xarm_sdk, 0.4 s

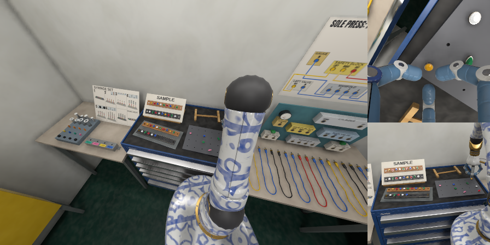R 432 -206 1003, 0 0 -100, 26 97 0, 21, tips 0 -19 133, 16 9 133, -16 9 132. Base. Camera 18 138 1605, 66 -11 -74, -17 -99 0
arm.set_servo_cartesian([432.4, -206.0, 1003.2, -179.9, -0.1, 164.8])
arm.set_gripper_position(127)
arm.move_thumb(0.0, -18.8, 132.8)
arm.move_index(16.1, 9.3, 132.6)
arm.move_middle(-15.9, 9.1, 132.5)
base.move(0.0, 0.0, 0.0)

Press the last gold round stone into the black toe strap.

arm.set_servo_cartesian([431.5, -205.1, 978.3, -180.0, 0.3, 164.8])
arm.set_gripper_position(128)
arm.move_thumb(0.0, -18.2, 132.1)
arm.move_index(16.1, 9.2, 132.3)
arm.move_middle(-15.9, 8.9, 132.4)
base.move(0.1, -0.2, 0.0)
